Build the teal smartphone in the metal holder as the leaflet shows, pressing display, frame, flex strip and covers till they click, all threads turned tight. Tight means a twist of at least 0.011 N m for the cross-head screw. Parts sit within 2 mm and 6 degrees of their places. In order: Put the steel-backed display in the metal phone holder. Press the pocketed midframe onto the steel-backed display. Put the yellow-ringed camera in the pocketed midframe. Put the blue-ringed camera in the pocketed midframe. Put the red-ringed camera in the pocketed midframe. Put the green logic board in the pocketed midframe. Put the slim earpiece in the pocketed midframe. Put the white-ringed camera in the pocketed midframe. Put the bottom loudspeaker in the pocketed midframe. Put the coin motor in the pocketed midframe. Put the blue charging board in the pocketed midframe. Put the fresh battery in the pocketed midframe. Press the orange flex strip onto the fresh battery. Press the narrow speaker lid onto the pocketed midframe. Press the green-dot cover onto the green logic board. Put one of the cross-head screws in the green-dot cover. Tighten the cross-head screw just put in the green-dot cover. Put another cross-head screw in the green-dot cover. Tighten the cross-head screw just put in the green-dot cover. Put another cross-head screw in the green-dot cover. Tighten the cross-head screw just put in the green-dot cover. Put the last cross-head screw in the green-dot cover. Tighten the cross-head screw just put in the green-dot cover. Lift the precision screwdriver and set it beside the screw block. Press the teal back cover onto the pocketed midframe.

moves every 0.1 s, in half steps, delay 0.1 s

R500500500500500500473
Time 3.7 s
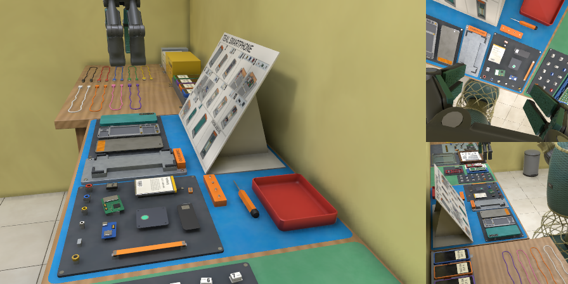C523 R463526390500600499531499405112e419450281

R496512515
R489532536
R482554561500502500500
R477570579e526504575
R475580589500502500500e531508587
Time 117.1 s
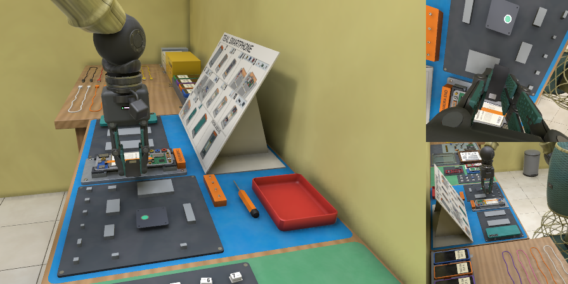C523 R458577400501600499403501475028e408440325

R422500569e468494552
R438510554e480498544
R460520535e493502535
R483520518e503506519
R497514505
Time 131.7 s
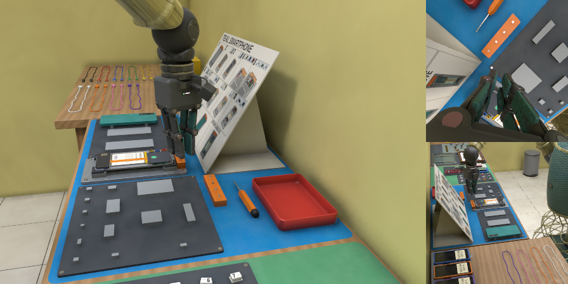C523 R485574409503600497429500429013e429455323

R574500437498402493500e549550407
R579504436498408493500e545554406
R574510437500418494500
R551526455499442496500
R524536479499468498500
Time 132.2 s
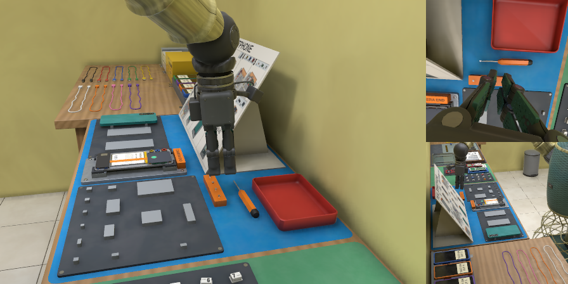C523 R506575391509600501509500400013e443469297

R507526498499486498500
hold
R498500499500500500500
hold
hold
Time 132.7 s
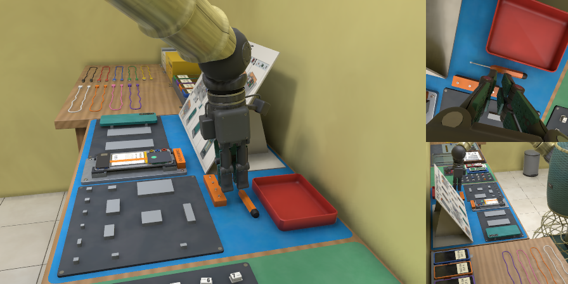C523 R510580389510599502524500403013e445473295

R496510501
R492522500e505508497
R494526498500498500500
R498520499
hold
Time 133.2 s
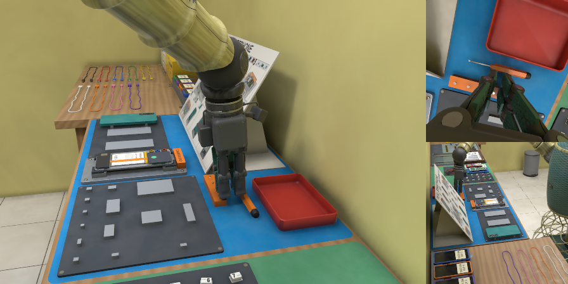C523 R509584388510599502525500403013e446475294

hold
hold
R498504499500500500494
hold
hold
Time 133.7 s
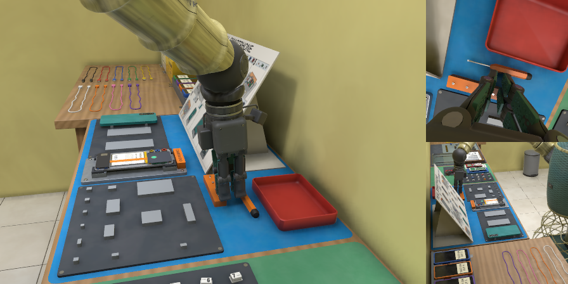C523 R509585388510599503525500403007e447475294

R502502501
hold
R500498500500500500497
hold
hold
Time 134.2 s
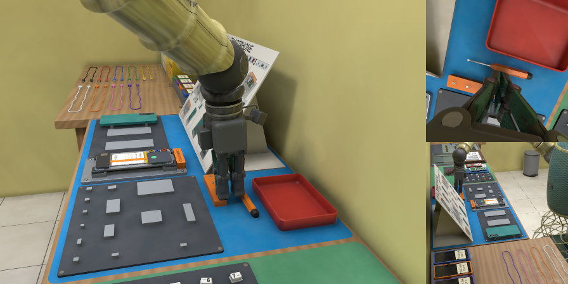C523 R508585388509600503525500403003e447475294

R500490500
R498478501500498500500
R490460508501484498500
R478452515501466498500
R456466526500440500500e502508476
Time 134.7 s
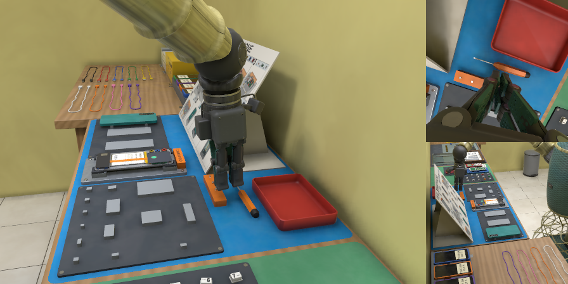C523 R507578389510599504533500406003e445474293

R439488538498418501500e515526475
R436502541498406501500e520534480
R440502540500404500500e521534485
R443500537502406501500e521536489
R443500535499406502500e522536493
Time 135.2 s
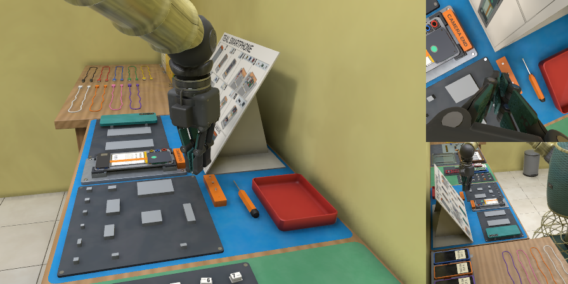C523 R491576399505600509591499458003e448479288

R446502533499406502500e524538502
R446500533499406502500e523536508
R443500535500406500500e523534514
R441502536500406500500e523532523
R436500541500406500500e521526530
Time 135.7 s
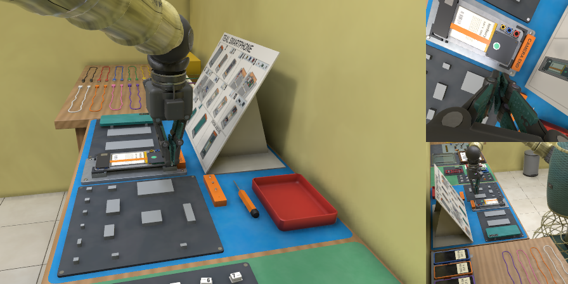C523 R476575408496600508589500545003e454488289

R433502543498410501500e519524538
R441512536498428501500
R454520527500452500500
R476520514502476501500
R493514504
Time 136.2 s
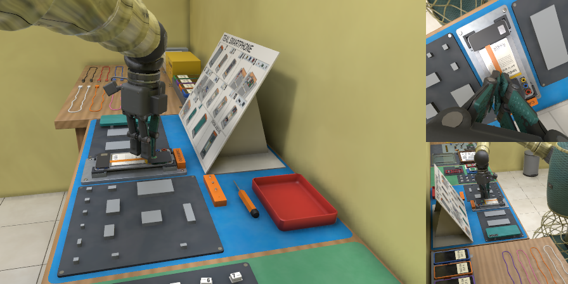C523 R461579417492600503544501590003e458494298

R500508500
hold
hold
R499500504
R498500506
R499502504
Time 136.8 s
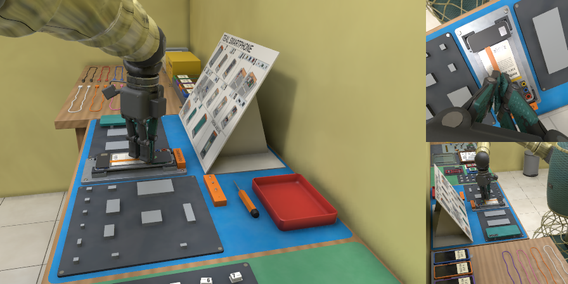C523 R461580417492600503543501590003e459495299

R499502502502500501500
R500504500
R500506500
hold
R499502502500500500500
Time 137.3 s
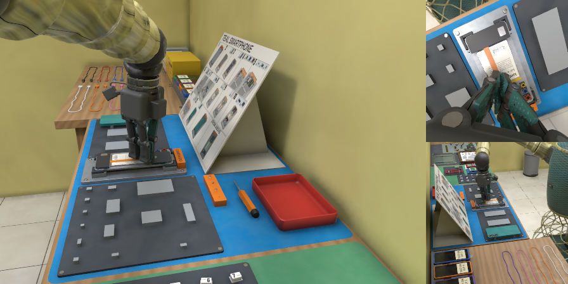C523 R461581418491600504543501590003e459495299

hold
hold
R500500500
hold
hold
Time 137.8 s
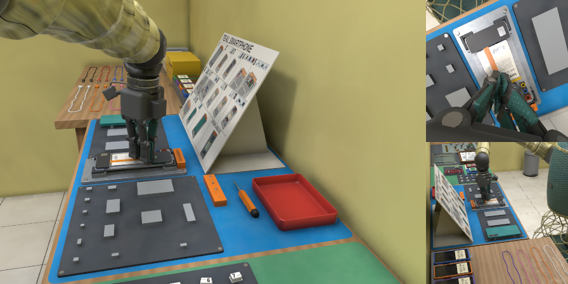C523 R461581418491600503543501590003e459495299

hold
R499500502500500500506
hold
hold
hold
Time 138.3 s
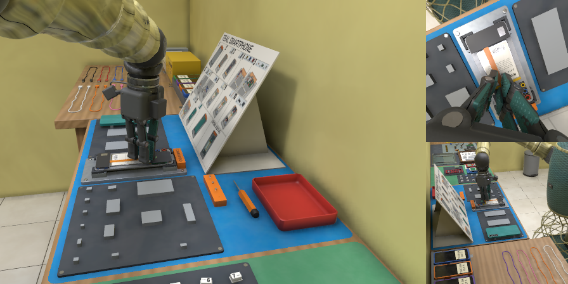C523 R461581418491600503543501590012e459495299

R501498498
R502492499
R504490499499500498488
R502494501
hold
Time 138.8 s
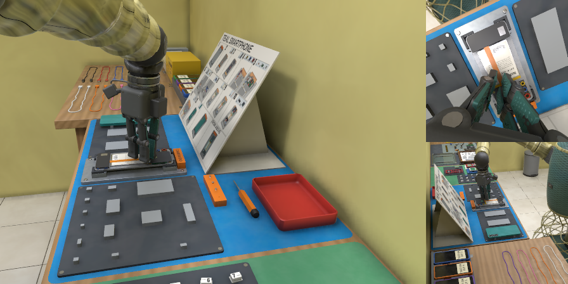C523 R462580417492600503543501590011e459494299

hold
R500502500
R500510500
R501514502500518500500
R504508507500558500500e492482506
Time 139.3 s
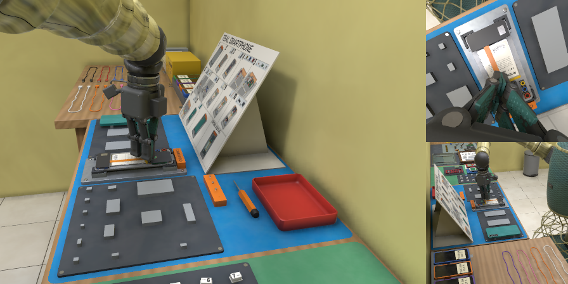C523 R462580418492600503543501590000e459494299

R510508511500592500500e483466510
R512508509500606500500e476456514
R514508508500610500500e472450520
R515508504500610500500e469446523
R514506502500610500500e466444528
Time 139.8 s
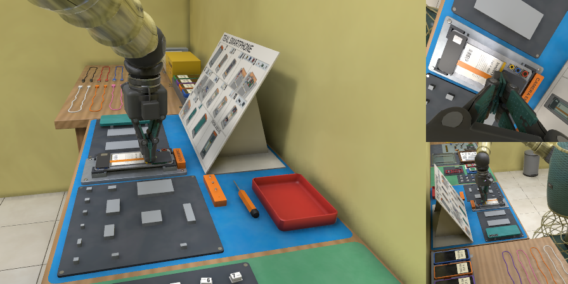C523 R464581420497600508595500532000e453484302

R513506499500608500500e460442533
R513506497500608500500e457440538
R510506492500610500500e453438546
R509506490500614500500e447436552
R507506489500616500500e441438559
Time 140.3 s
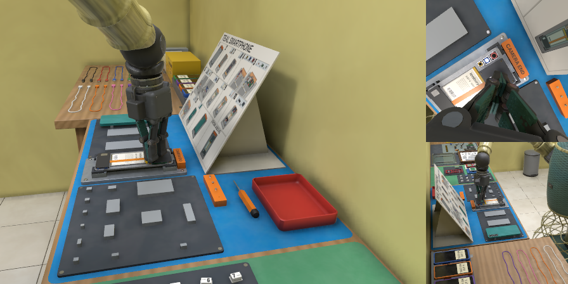C523 R469581419505600506577500436000e443468311

R503506488498618499500e437440566
R499506487498620499500e434444572
R495506486501620498500e431448573
R493506486499620498500e431454575
R491506485498620499500e432462579
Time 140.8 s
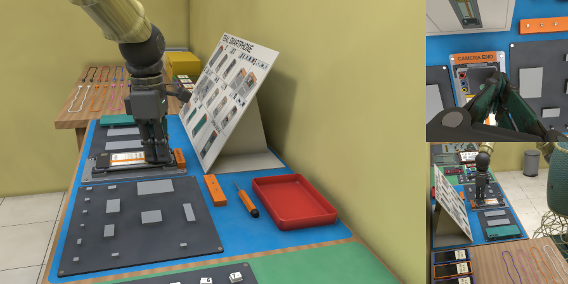C523 R470581415508600498478500402000e426453327

R488504489500620500500e432468579
R484504490500620500500e432474577
R483504494498620499500e435482576
R482504497498620499500e439488577
R484500500498598499500e449490561
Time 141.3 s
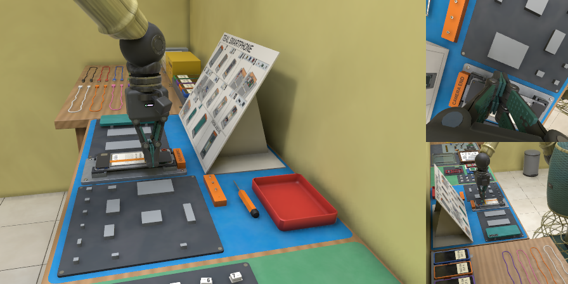C523 R467581412501600492403499477000e408445346

R492494500498550499500
R499490498498514499500
R501492498500502500500
hold
hold
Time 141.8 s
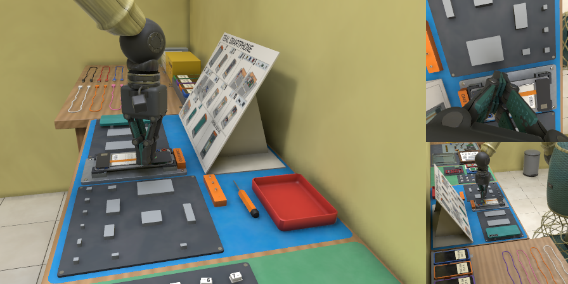C523 R465580411498600491402500522000e401443354

hold
R506500500500450500500
R514500502500400500500e550510443
R518502501500382500500e564514428
R517502505500382500500e564520428
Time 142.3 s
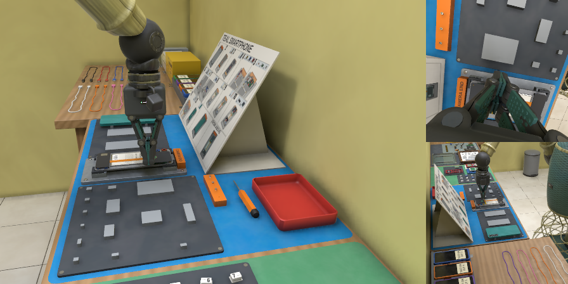C523 R467580412502600491403499474000e406444348

R512500511500382500500e564526428
R511500513500382500500e566532428
R509500515500382500500e568536429
R504502516500382500500e568544431
R500502516500384500500e567552433
